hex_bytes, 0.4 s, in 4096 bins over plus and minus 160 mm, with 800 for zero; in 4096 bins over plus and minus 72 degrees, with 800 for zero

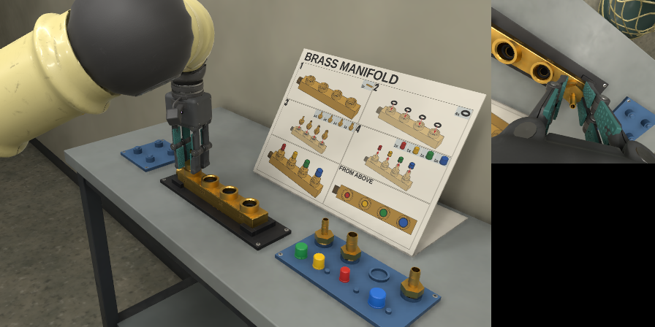R -113 465 948, 1 100 2, -83 0 56, 29. Camera 537, 0 45 89, 100 0 0

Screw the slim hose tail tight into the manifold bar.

80780A8018057FF9D3D2A
